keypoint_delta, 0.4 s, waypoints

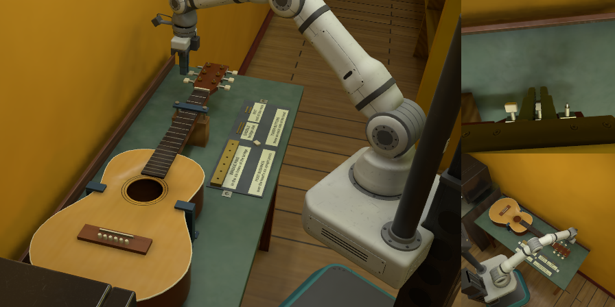R -100 834 1498, 0 100 0, 25 0 97, 7. Base. Camera 940, 3 61 79, 100 -5 0

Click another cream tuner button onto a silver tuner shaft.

R511500497499501496502501505 B500500500
